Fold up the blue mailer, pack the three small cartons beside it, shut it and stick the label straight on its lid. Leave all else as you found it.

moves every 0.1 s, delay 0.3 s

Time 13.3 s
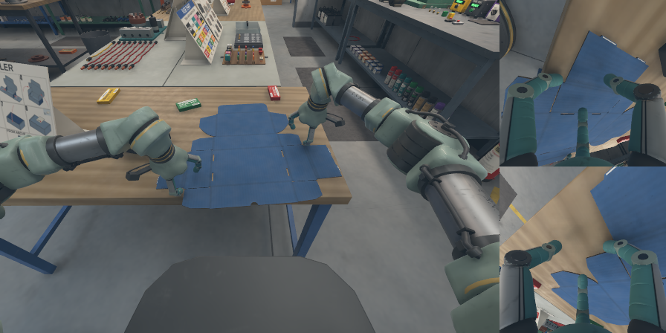C546 R549613409500594535414517453071t500456647i537521646m462522646e579561324 L448613355500594534413483547071t500544647i538480646m462478646e384561305 E500546

R502500460i504503501 L499502465i504495501
R502500456i505504501 L498503460i505494501
R502500456i506505501 L498503460i507494502
R501500459 L498502463
R501500464i507505501 L498500469
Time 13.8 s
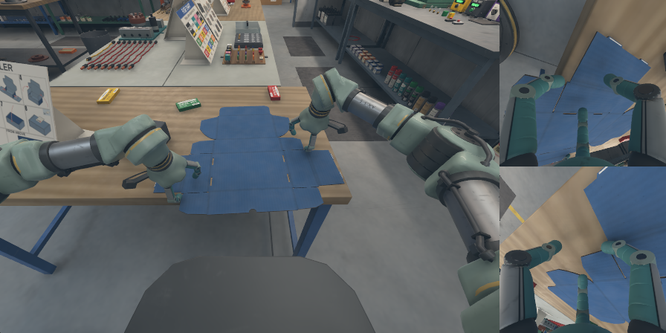C546 R548613399500594535414517453070t500456647i535520646m462522646e587562321 L448614347500594534413483547069t500544647i535480646m462478646e382562304 E500546

R501500471i507505501 L499499475i501499500
R501501481i507505501 L499499484
R501501489i507505501 Li499500499
Li498501499
Ri507505501
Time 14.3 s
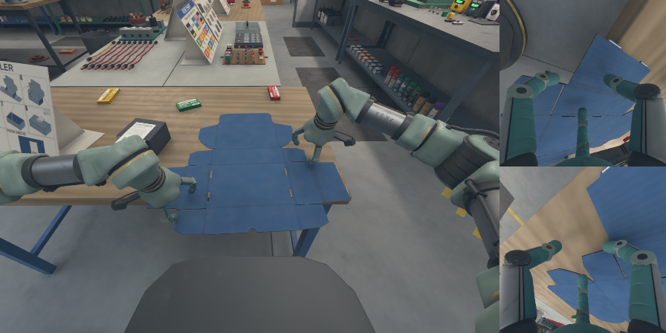C546 R549613385500594535414517453071t500456647i537521647m462522646e598563315 L447615335500594534413483547074t500544647i541475648m462478646e379563300 E500546

hold
Ri508505501 Li498501500
R500500499 L501498499
R500496499 L500494498i498501500
R500491500500501500500i509506500 L500489497
R499485498499503500500 L504482494i498501500
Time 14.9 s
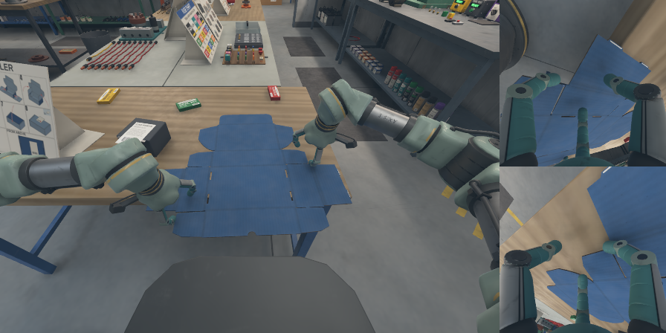C546 R549613383500594534414517453071t500456647i537522647m462522646e600563314 L447615334500594534413483547073t500544647i540477647m462478646e378563300 E500546

R495480496498507501500i506504500 L512479490
R485482489496515503500i502501500 L530483482499499500500i499500500
R475488482493523504500i496497500 L546491475498499500500
R466496476491529505500i494496500 L560497470497498500500i501500500e560498548
R462500473489533506500i494496500e468495517 L566501467497498500500e574494550
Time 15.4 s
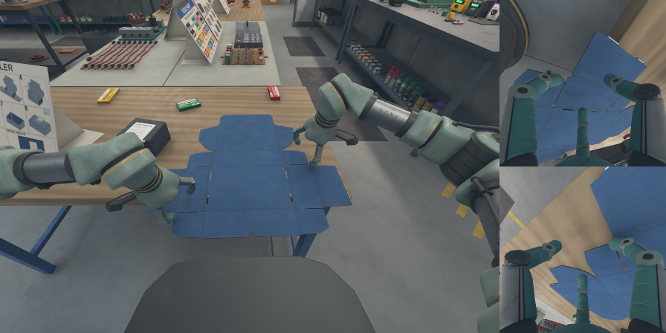C546 R548609383501594533412516456078t500456647i545527647m462522646e599561315 L448610332500594534413483547072t500544647i538478647m462478646e379560301 E500546

R460502471489535506500 L569502466497498500500e581487548
R459502470488536506500 L567503466498498500500e585487541
R459502470488536506500i499499500 L557503470498498500500e573491531
R459502470488535506500e470502511 L544502477
R460504471489534506500 L527501485
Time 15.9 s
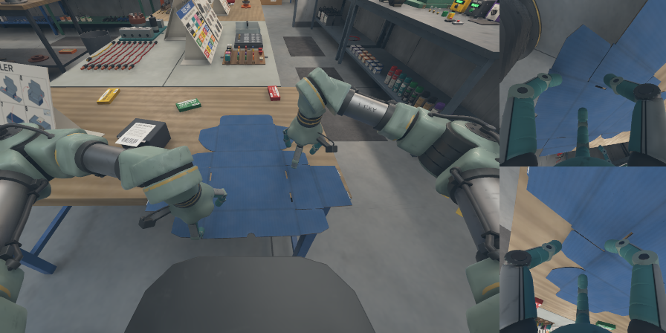C546 R535609374504598520401506492073t500456647i539523647m462522646e590558320 L471610321499595531412485545072t500544647i538478647m462478646e401558317 E500546

R463506473490531506500
R470512479492525505500 L505499496
R480519485494517503500
R489522492497510502500
R495522496
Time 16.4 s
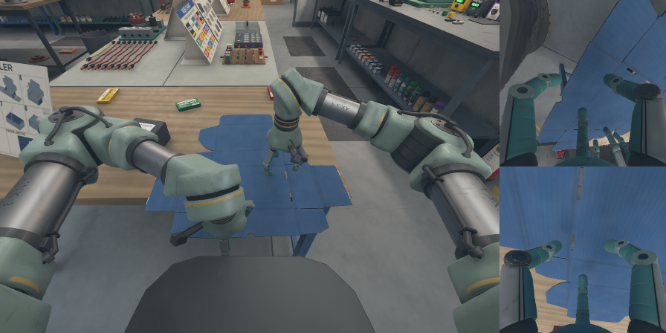C546 R521610364503600505405501532073t500456647i539522647m462522646e579560324 L485610314498595530411485544072t500544647i538478647m462478646e423555326 E500546

R498517498
R500513498500500500500
R500513498
hold
R501513498i499502501
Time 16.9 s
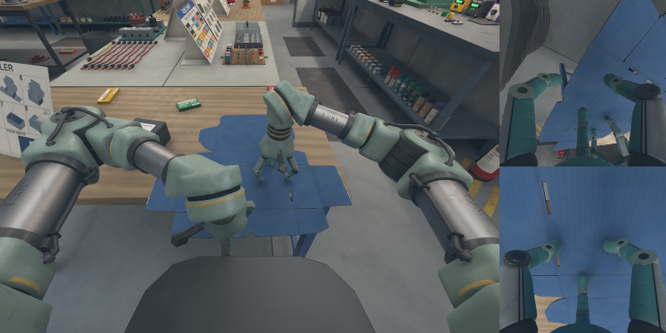C546 R516616361499600500412499547072t500455646i539521646m462522646e576566324 L485610314499595530411485544072t500544647i538478647m462478646e423555327 E500546

R501513498t500501501
hold
Rm499501501
Ri500502502m499501501
hold
Rt500501501i500503502
Rm499502501 L500500501
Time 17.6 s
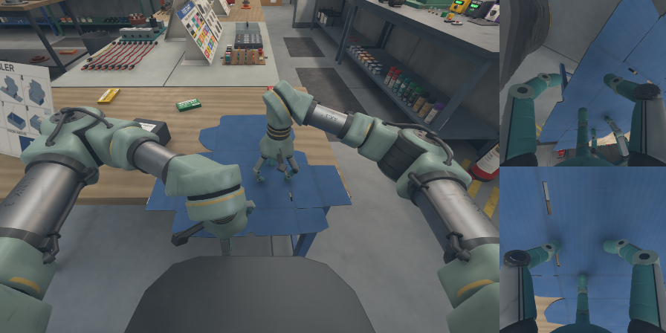C546 R516616361500600500411500546072t500455646i538521646m462522647e576566325 L485610314499595530411485544072t500544647i538478647m462478646e423555327 E500546

hold
Rm498502501
hold
Rt500501501
Ri500504502
hold
Rm498502500 L500501500t500493493i493504490m507504490
Ri500504502 L499505500501500500500t500489489i489506486m510506486
Rm497502500 L499512499502500500500t500489489i493504492m507504492
L499519498504501500500t500492497i494503499m505503499
L499523499506501500500t500503501i499501497m501501497
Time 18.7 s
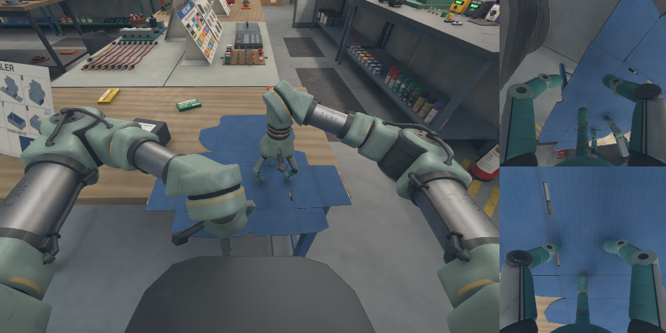C546 R516616361500600500411500546072t500456647i538522646m462522647e576566325 L485611315499595530411485544062t500540643i534481642m467481642e423556327 E500546

Ri500504502 L499524501507501500500t500502499e505505501
L498519506506500500500t500501496i500500496m500500496e503500500
L498512511505500500500t500496496i498501499m503501499
L499503516t500498499i500499500m500499500
L499494517501500500500
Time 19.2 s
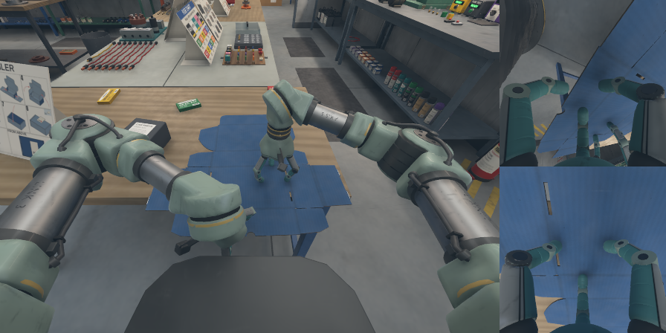C546 R516616361500600499411500546072t500456647i538522646m462522647e576566325 L485618315499593536412482544048t500534637i527485633m473485633e424559327 E500546

L499485517497500500500t500501500
L499475518492500500500i499501499m499500500
Ri500505502 L499469519489500500500t500500498
Rt500499500m497502500 L499466522489500499500t500500499
Rt500499500i501504502 L500467526492500499500i495503497
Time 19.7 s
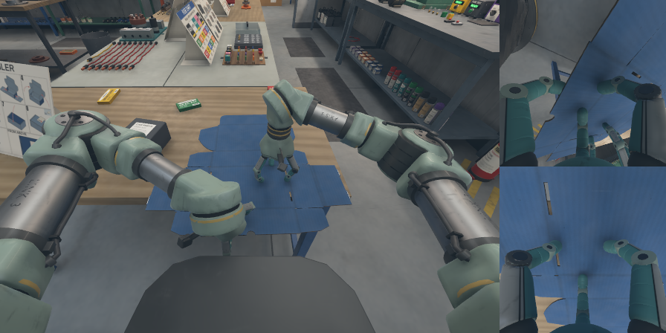C546 R516616361500600499411500546072t500456647i538522647m462522647e576566325 L484619320499592538412481543048t500532634i528483634m473484633e422557327 E500546

L500470530495500499500i493503497
Ri502504502 L500476534i491504496
Ri503503502 L500482538i490504496
L499490540i489504496
L499498542i489504497
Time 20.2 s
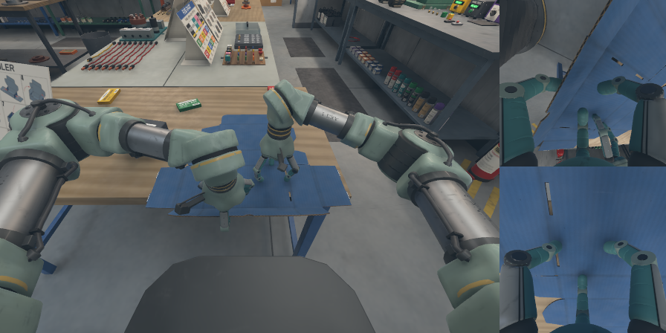C546 R516616361499600499411499546072t500456646i537523647m461522646e576566325 L484607328499596527412486545051t500532633i533482634m473484633e416551325 E500546

L499505539i490503497
Ri504503502m498503501 L499510535
Rt500499501 L500511527
Rm499503501 L500510519
Ri505503502 L500505511499500500500i495503499
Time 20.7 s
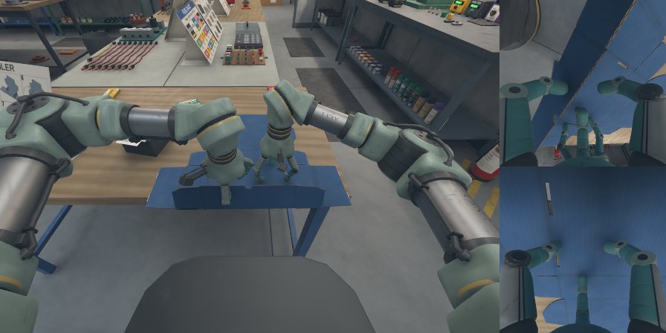C546 R516616361499600499411499546072t500456646i537523647m461522646e576566325 L483605343499597526412487545047t500532633i528484632m473484633e414549325 E500546

L500496503498500500500
Ri505502502 L499485499496500500500i497502500
Rt500498501 L498474496494499499500i498502501
L489470500491496497500i499502500
L476474507488492495500i500501501
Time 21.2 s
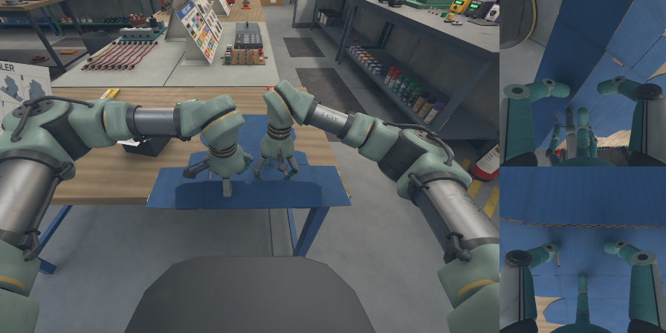C546 R516616361499600500412499547072t500456647i537523647m461522647e576566325 L483607348499597524412488545045t500532633i524485631m473484633e414550325 E500546

Ri506502502 L459484518486486492500i501500501
L446494527485482490500i503499501
L440503535486478488500i504498501
Ri506502501 L441512542488476488500
L446519546491475488500i502499500
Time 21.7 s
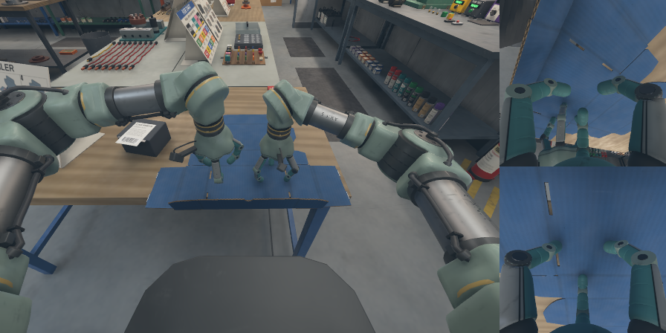C546 R516616361499600500412499547072t500456647i537522647m462522647e576566325 L476598350503599512408498538044t500532633i524486632m473484633e409546323 E500546

L453526549493476490500
Ri507502501 L463531546496479492500
L474536540498485494500
L486536530
Ri507502502 L494531521
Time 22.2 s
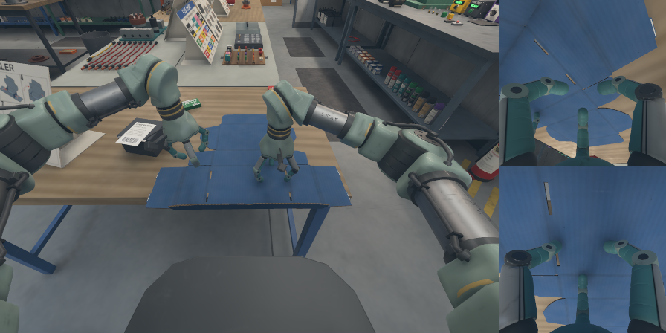C546 R516616361500600500412500547072t500456647i538522646m462522647e576566325 L456604366517599500402517507047t500532633i527484633m473484633e397553316 E500546

L498522513
Rm498503500 L500512507
hold
hold
Ri508502502
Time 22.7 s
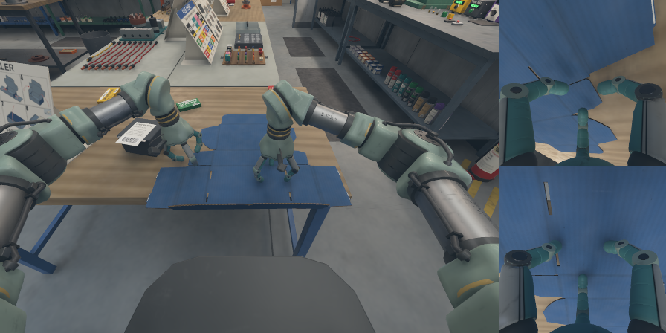C546 R516616361500600500412500547072t500456647i538522646m462522647e576566325 L451616376521598500402521497047t500532633i527484633m473484633e399561317 E500546

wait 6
Ri509502503 L502504503
L503507505500502500500
L505507505
Rt500498500i509503502 L506504504
L508501502
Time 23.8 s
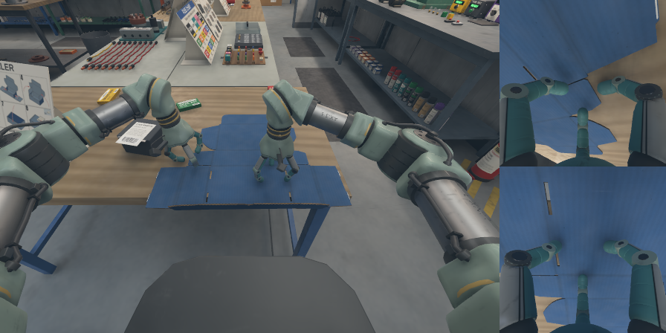C546 R516616361500600499412500547072t500456647i538522646m462522646e576566325 L451617377521598501402521497047t500532633i527484633m473484633e400561317 E500546

Rm497502501 L510500501
Ri510503502 L511500500
L511499500
Rt500499501 L510499500
Ri510504502 L509499500
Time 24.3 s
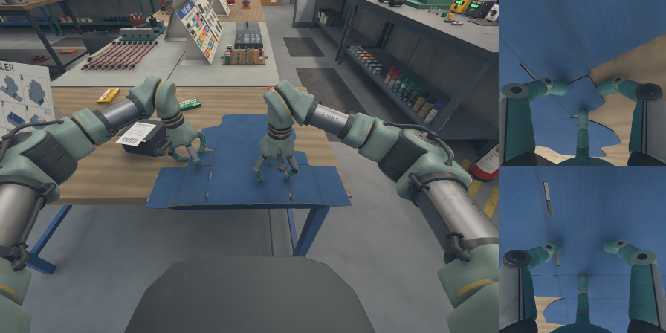C546 R516616361499600500412499547072t500455646i538522647m462522646e576566325 L453619378521598501402521499047t500532632i527484633m473484633e402562318 E500546

Lt500497500
Ri511504502 L507499499t500495499
L506498499t500494499
L506495499t500493499
Rt500500501 L507489499t500492498
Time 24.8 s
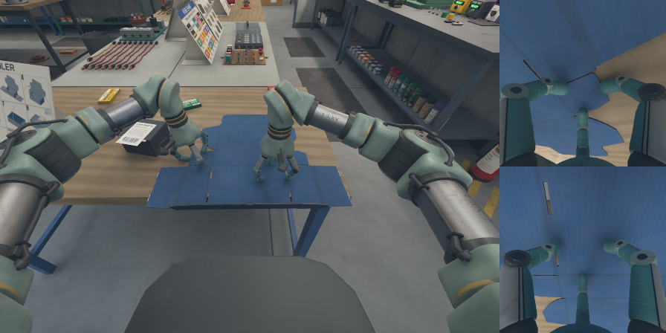C546 R516616361499600500412499547072t500455647i538521647m462522647e576566325 L455618378520598501402520499050t500536633i527484633m473484633e404562319 E500546

Ri511505502 L509482499t500491498
Ri512505501 L512475499t500489497
L516471499t500488496
L520471499
Ri512505501 L522473499t500487495
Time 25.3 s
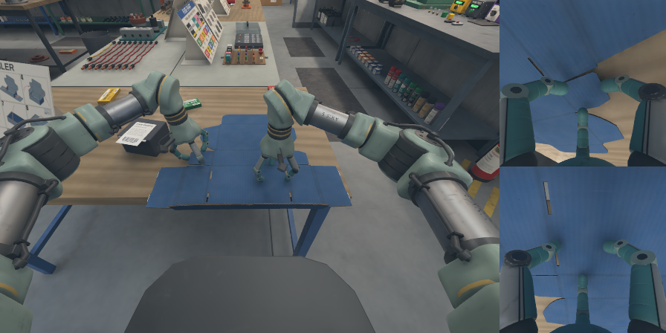C546 R516616361499600500412500547072t500455647i538521647m462522647e577566325 L455615378520598501402520498050t500537635i527484633m473484633e404561319 E500546

Rt500501500i512506501 L514478499499501497500t500486495
L503485499499501496500t500487497
Rm496503500 L489499499499500495500t500492500
Ri513505502 L479511499500500495500t500498502
Rm496501500 L476521499t500505502
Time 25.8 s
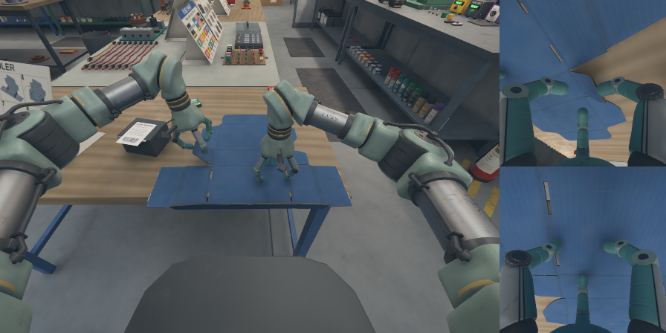C546 R517616361500600500412500547072t500456647i538522646m462523647e576566325 L460604379521598501402521499044t500528630i527484633m473484633e407554321 E500546

Rt500499501 L480527499t500508502
Ri513504502 L488530499500500499500t500507501
Rt500499501m496501501 L496528500
L507522500500500499500t500502500
Rm495500501 L515513500
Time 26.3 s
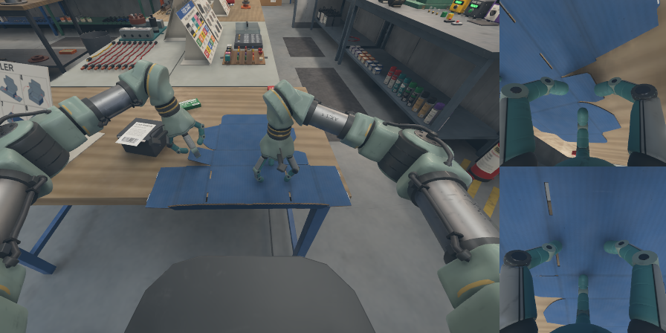C546 R516616361499600500412500547072t500456646i538523646m462523646e576566325 L454609378526597500403526499044t500527632i527484633m473484633e401558318 E500546

L522501500500500498500
L525490500
L525479500500499500500
Ri514504502 L525473500500498503500
L527471501499495505500
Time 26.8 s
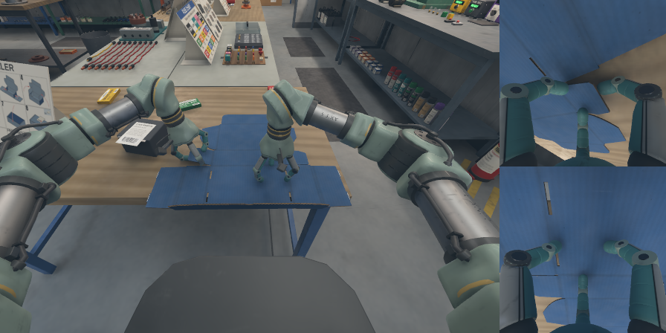C546 R516616361500600500412500547072t500456646i538522646m462523646e576566325 L455617378527596500404527499047t500532633i527484633m473484633e402563318 E500546

L530474502498491506500
L534479504496486505500
L537485505495481503500t500499499
L538493506495478502500
Ri515505502 L538501507495476501500
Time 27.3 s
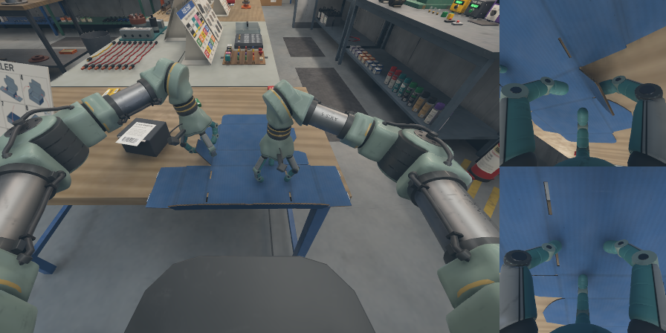C546 R516616361500600500412500547072t500456647i538522646m462522647e576566325 L466607378523597501403523493047t500532633i527484633m473484633e409557322 E500546

L537509507495476500500
L534517506495476500500
L530523505496480500500
L525527504497485500500
Rm494500501 L518525502t500499500
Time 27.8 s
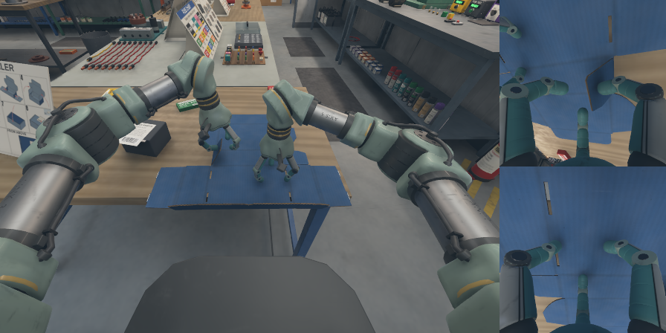C546 R516616361499600500412500547072t500456647i538522646m462522647e576566325 L480606381521598500409520464047t500532632i527484633m473484633e422555326 E500546

Ri515505502 L512520501
L504508500
L497496499500501500500
Ri515505502 L488484497500505501500
L479476496499511503500
